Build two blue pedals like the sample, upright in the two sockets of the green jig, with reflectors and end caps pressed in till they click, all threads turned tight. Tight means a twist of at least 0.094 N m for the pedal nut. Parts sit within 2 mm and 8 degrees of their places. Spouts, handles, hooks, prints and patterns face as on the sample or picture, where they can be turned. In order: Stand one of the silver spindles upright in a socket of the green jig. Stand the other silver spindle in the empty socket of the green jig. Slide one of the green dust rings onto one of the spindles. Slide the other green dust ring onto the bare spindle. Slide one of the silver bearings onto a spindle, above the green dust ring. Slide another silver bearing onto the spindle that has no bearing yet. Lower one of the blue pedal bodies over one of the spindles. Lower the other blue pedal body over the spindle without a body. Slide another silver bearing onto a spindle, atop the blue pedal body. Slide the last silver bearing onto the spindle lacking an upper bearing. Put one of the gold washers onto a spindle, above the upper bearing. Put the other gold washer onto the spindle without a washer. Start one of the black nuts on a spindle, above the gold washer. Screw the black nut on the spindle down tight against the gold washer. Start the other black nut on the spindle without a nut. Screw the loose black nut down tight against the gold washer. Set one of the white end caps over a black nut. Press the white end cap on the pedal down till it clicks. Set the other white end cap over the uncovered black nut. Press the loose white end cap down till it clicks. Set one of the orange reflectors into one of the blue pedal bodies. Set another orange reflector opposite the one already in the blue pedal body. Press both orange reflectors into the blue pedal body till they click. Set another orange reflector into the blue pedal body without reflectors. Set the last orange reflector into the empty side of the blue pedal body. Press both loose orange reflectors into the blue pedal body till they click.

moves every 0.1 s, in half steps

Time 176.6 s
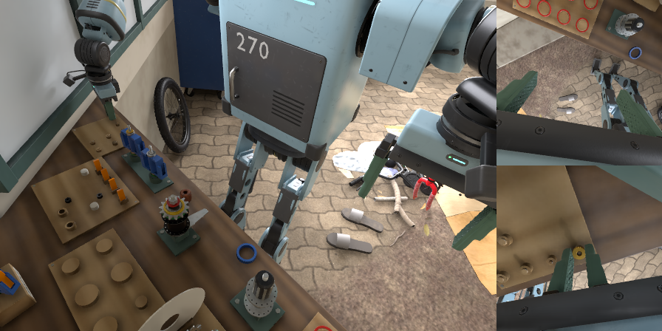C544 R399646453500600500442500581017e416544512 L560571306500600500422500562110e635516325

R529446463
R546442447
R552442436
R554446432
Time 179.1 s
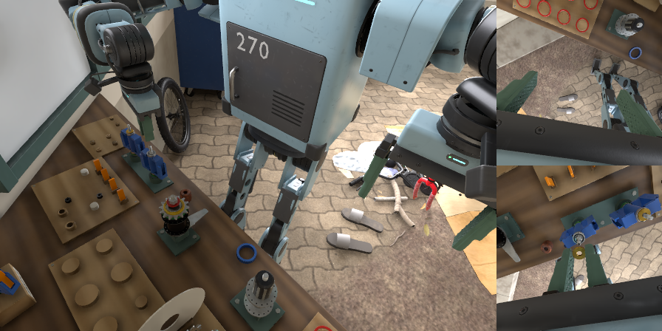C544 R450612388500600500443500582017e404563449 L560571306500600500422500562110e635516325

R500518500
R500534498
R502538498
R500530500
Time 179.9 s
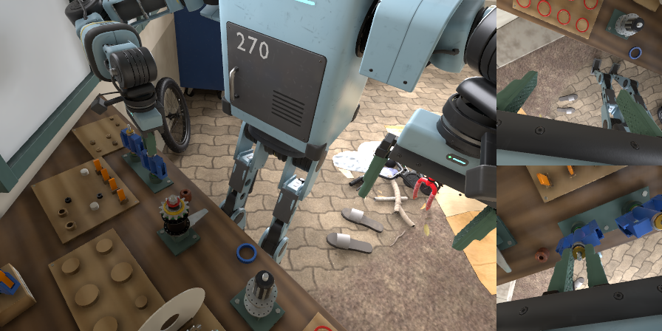C544 R450624387500600500442500582017e406568450 L560571306500600500422500562110e635516325

R500514500
hold
hold
R500502500500500500515
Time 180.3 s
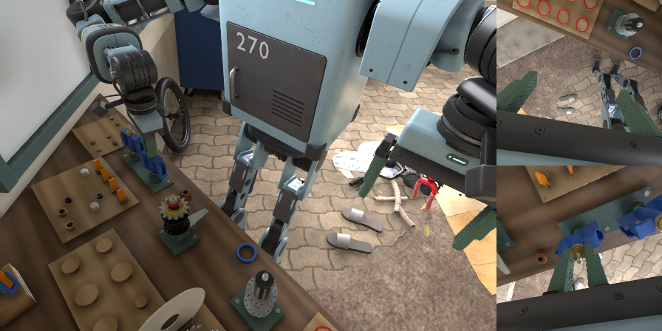C544 R450625387500600500442500582018e406569450 L560571306500600500422500562110e635516325

hold
R500500500
hold
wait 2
R486490490500492500500
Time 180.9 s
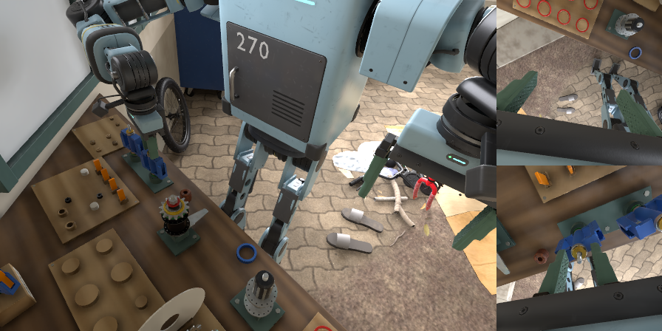C544 R450625387500600500442500582032e406569451 L560571306500600500422500562110e635516325

R471482477500486500500
R451492460500478500500
R436508448500472500491
R428522442500470500500e501490478
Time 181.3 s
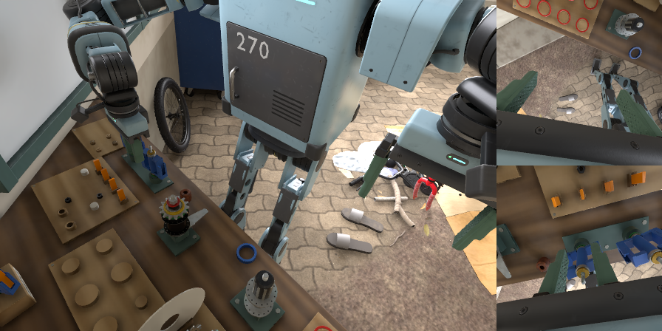C544 R440624380500600500431500572031e406567448 L560571306500600500422500562110e635516325

R426530442500472500500e503494474
R428540448500470502500e507502474
R431548456500470502500e509508476
R441560468498472500500
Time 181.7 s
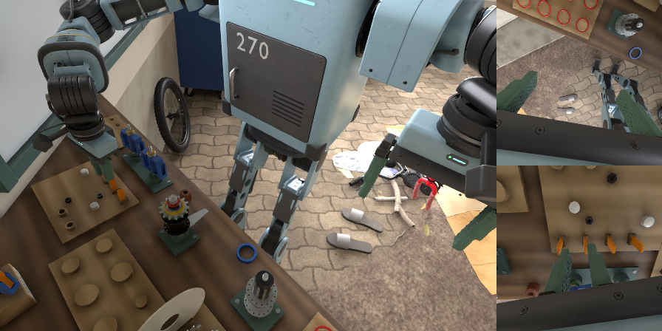C544 R426631370500600500418500557023e407566443 L560571306500600500422500562110e635516325

R452566484498474500500
R474556501500478502500
R494540512500486502500
R502522512500492500500
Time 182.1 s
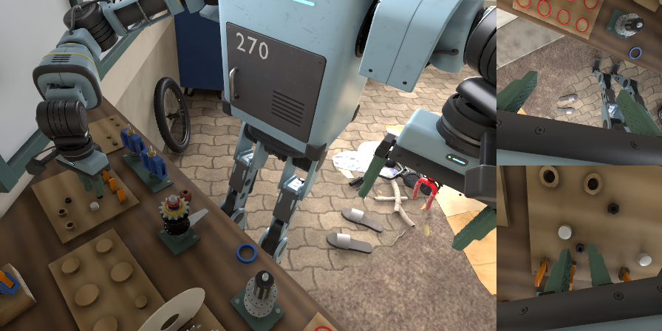C544 R418644368500600500409500542023e408570442 L560571306500600500422500562110e635516324

hold
hold
hold
hold
R502508502500512500500
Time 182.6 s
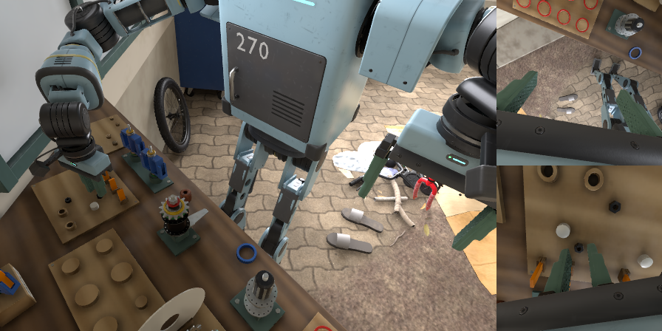C544 R418645369500600500409500541023e408571443 L560571306500600500422500562110e635516324

R502518502500520500500
R502520500500514500500
R500516498
R500510498
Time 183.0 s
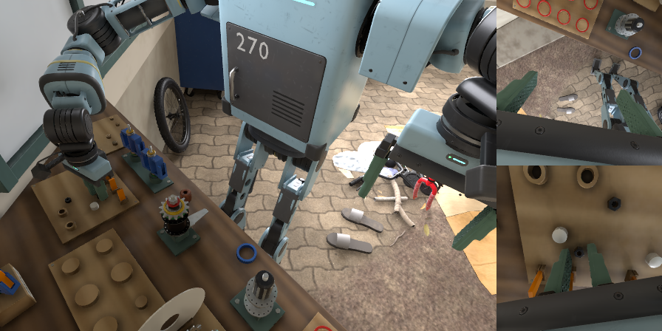C544 R418648369500600500413500549023e409573443 L560571306500600500422500562110e635516324

R500506500
hold
hold
R500502500500500500477
hold
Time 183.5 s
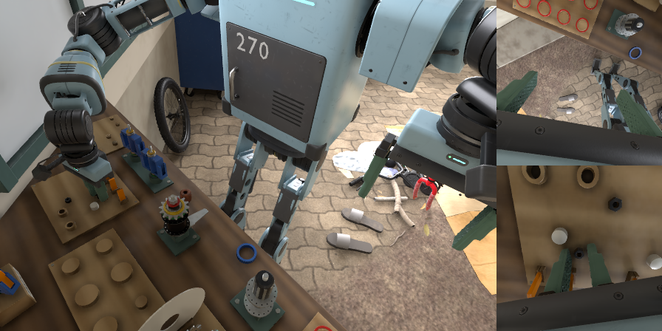C544 R418649369500600500413500549020e409573442 L560571306500600500422500562110e635516324

hold
hold
hold
hold
R502470502
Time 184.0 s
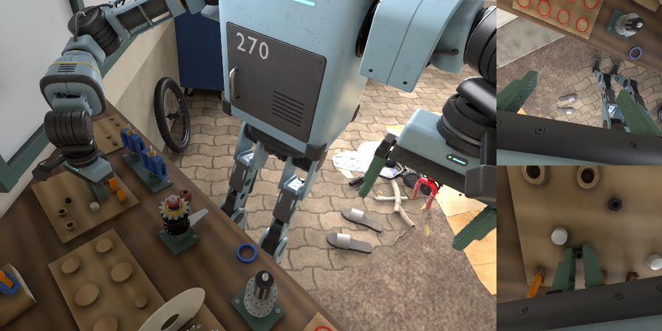C544 R419649369500600500413500548012e409573442 L560571306500600500422500562110e635516324

R502438504
R502414510498494500500e480456515
R505410516500480500500
R505422518500450500500
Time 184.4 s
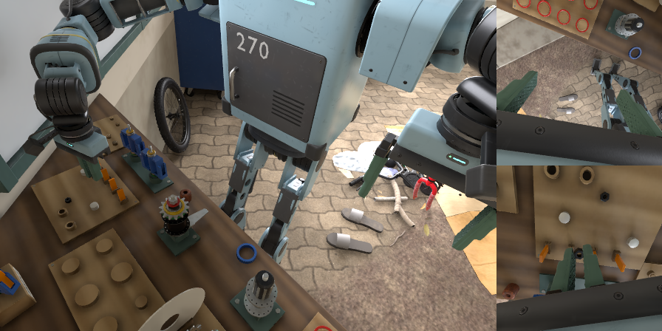C544 R419633371500600499410500543012e406565446 L560571306500600500422500562110e635516325

R507446518502422500500
R505458520502406500500
R507460524502402500500
R507462526500402500500e489470524
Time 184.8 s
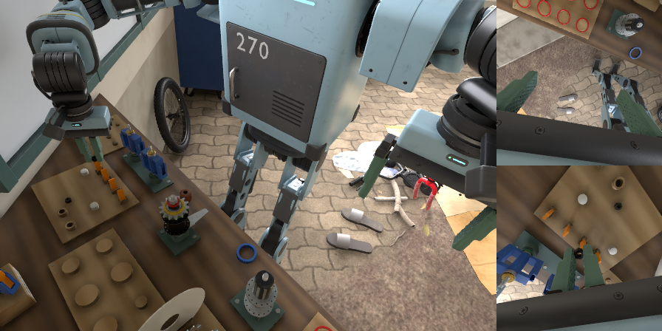C544 R421622375500600500402500480012e403560450 L560571306500600500422500562110e635516325

R509466530500402500500e489470526
R511470532500402500500
R511476536502402500500
R511478538500404502500
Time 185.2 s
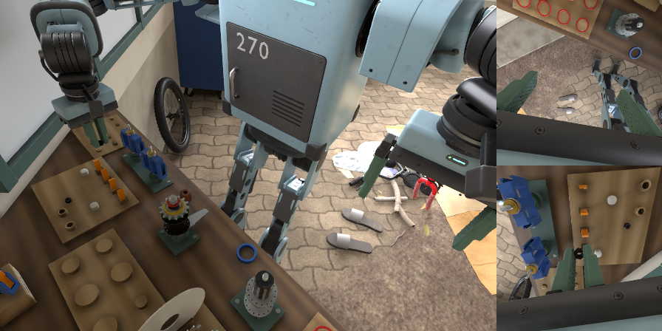C544 R423615383500600500447500415012e401555456 L560571306500600500422500562110e635516324

R513482540500402500500
R513488542500402500500
R513492542500402500500e497484536
R513496542500402500500e499486534
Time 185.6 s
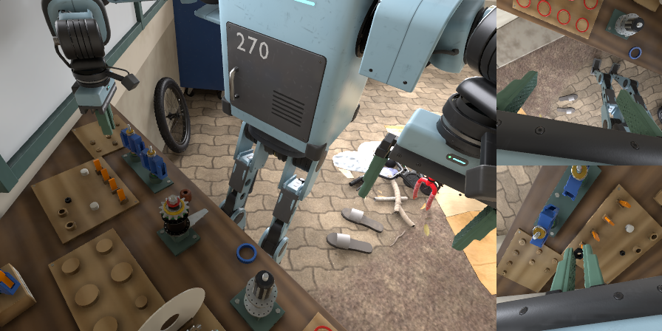C544 R426613392500600500517500401012e401552464 L560571306500600500422500562110e635516325

R513498542502402500500e499488534
R513504544502404502500e501492536
R513508542500404500500e501494536
R513512540500402500500
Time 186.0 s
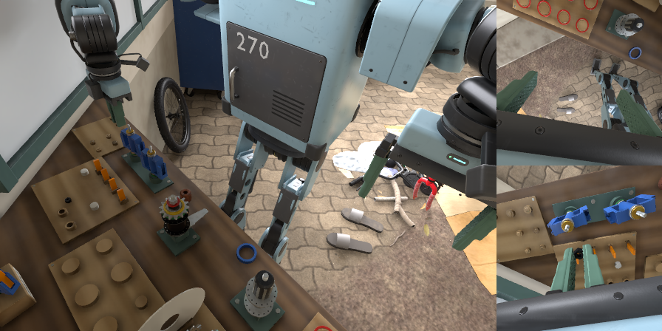C544 R429614402500600500577500437012e401550472 L560571306500600500422500562110e635516325

R513516538502404500500
R509516530500412500500
R507520522500426500500
R504514512500454500500
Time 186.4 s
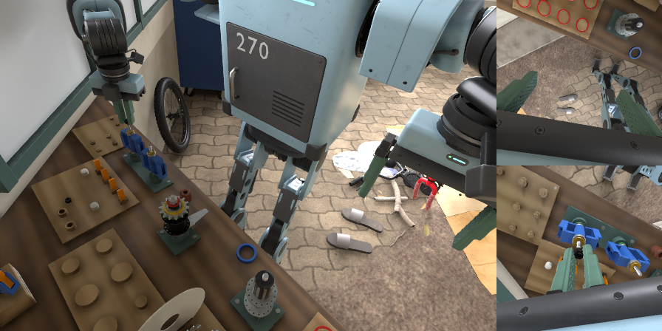C544 R432617408500600500600500491012e402550477 L560571306500600500422500562110e635516324

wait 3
R500500500500500500500
hold
hold
R500510500
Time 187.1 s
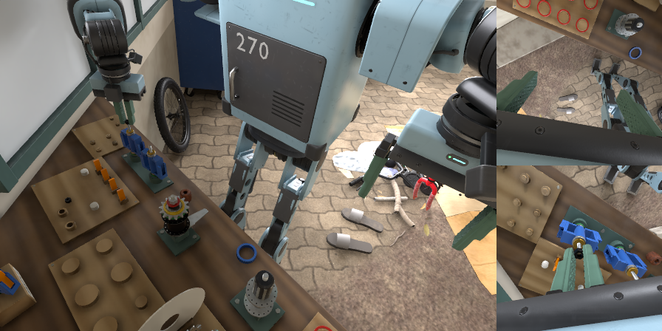C544 R431618408500600500600500494012e402550478 L560571306500600500422500562110e635516324

R500522500
R500528500
R500526500
R500516500
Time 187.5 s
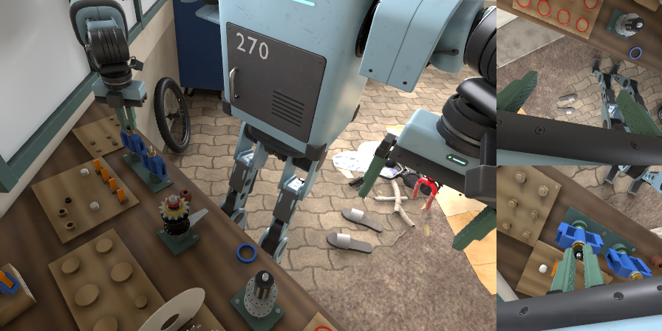C544 R432623408500600500600500494012e402552477 L560571306500600500422500562110e635516324

R500506500
hold
hold
R500504500500544500500
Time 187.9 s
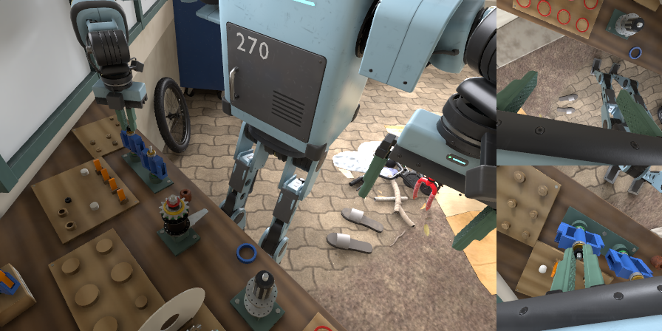C544 R431623408500600500600500491012e402552477 L560571306500600500422500562110e635516324

R500504500500588500500e500502500
R500504500500608500500
R500504500500608500500
R500504500498610498500
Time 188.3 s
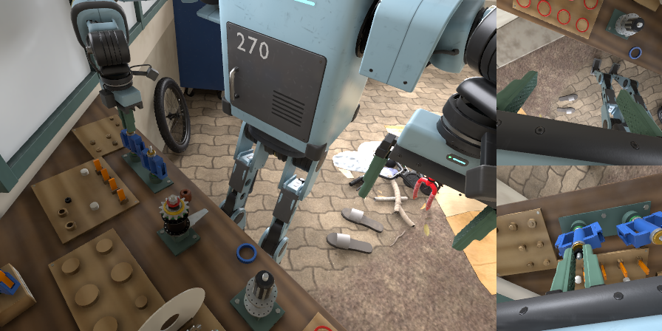C544 R432623408500600500565500424012e402553477 L560571306500600500422500562110e635516325

R500504500498610498500
R500504500500610500500e500504500
R500504500500610500500
R500504500500610498500
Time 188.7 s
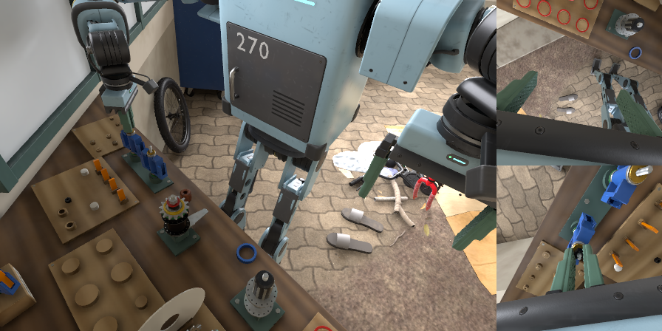C544 R432623408500600500501500400012e402555477 L560571306500600500422500562110e635516325

R500504500500610498500
R500504500500610500500
R500504500500608500500
R500504500498610500500e502502502
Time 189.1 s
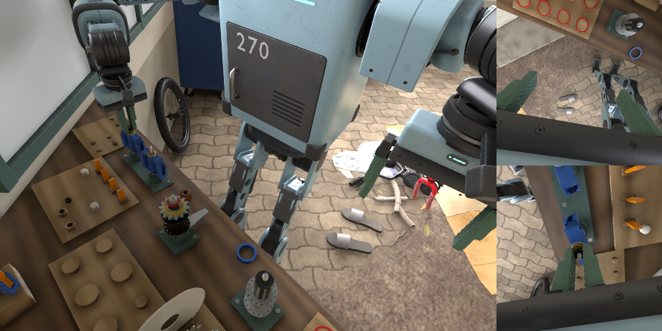C544 R432623407500600500423500437012e403557478 L560571306500600500422500562110e635516325

R500504500498610500500
R500504500500610498500
R500504500500610498500
R500504502500610500500
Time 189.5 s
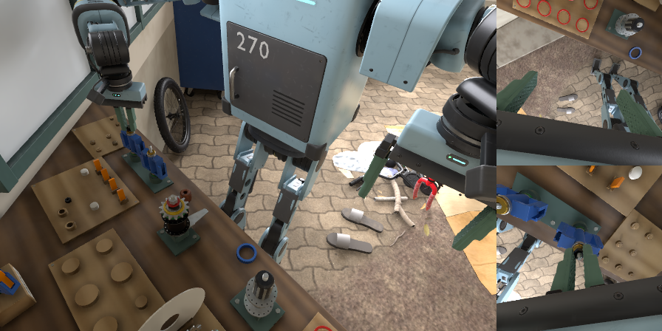C544 R431623407500600500401500512012e403558478 L560571306500600500422500562110e635516325

R500504502498610500500
R500504500498608500500e500504502
R500502500500608498500
R500502500500608498500
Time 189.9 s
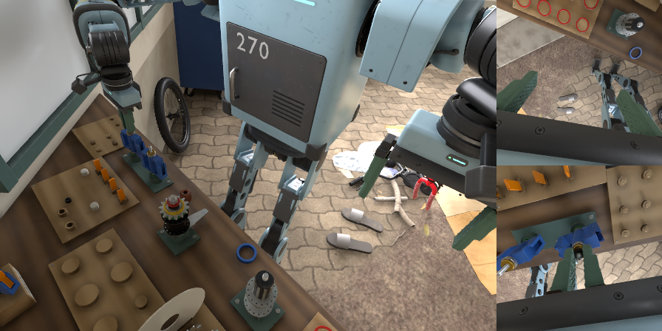C544 R431623407500600500439500579012e404559479 L560571306500600500422500562110e635516324

R500502500500610498500
R502502500500610500500
R502502500498610500500e502504502
R500502500498608500500
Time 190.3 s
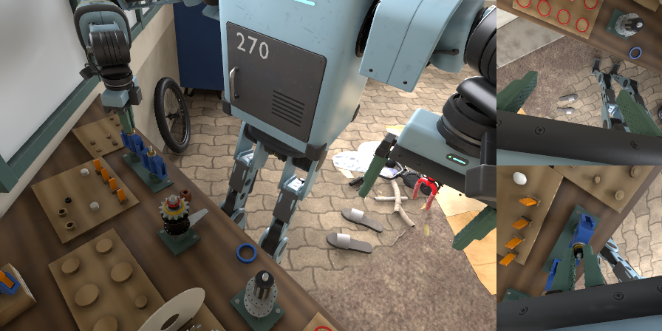C544 R432623408499600500515500599012e404561479 L560571306500600500422500562110e635516325

R500502500500602498500
R500502500500570498500
R500502500500536500510
R500502500500514500509
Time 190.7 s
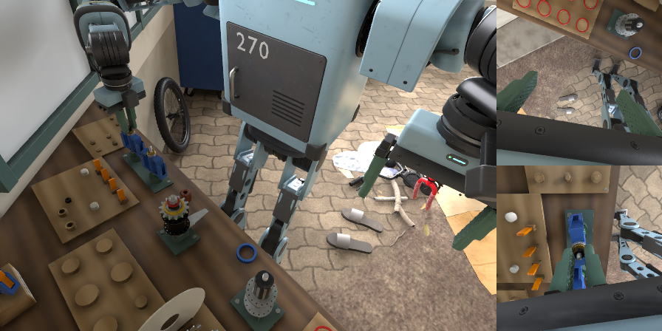C544 R431623408500600500556500583022e404562479 L560571306500600500422500562110e635516325

hold
hold
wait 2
R500500500500454500500
R500500500500408500500
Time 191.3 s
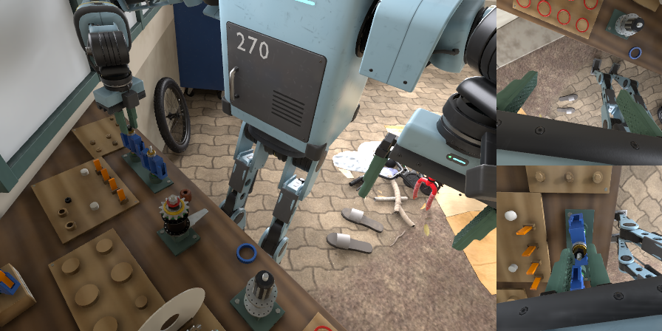C544 R431623407500600500546500589021e404562479 L560571306500600500422500562110e635516325

R500500500500388500500e496486498
R500500500500388500500
R500500500500388502500
R502500502500386502500
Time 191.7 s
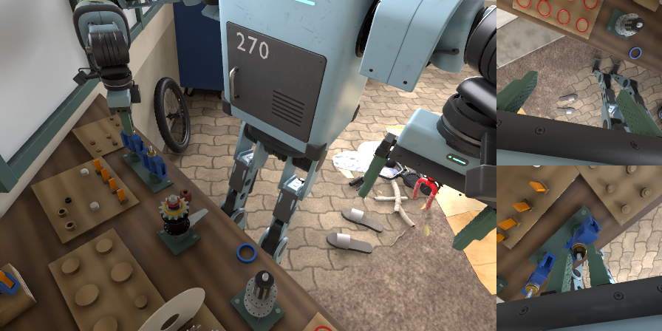C544 R431623407500600500476500597021e404560479 L560571306500600500422500562110e635516325

R500500500500386500500
R500500500502386500500
R500500500502386500500e496488494
R500500500500386500500
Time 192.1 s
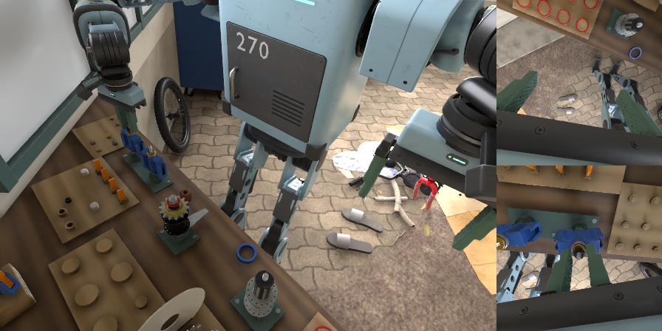C544 R432623408500600500407500537021e403558478 L560571306500600500422500562110e635516325

R500498500500388502500
R500500500500386502500
R500500500502386500500
R500500500502388500500
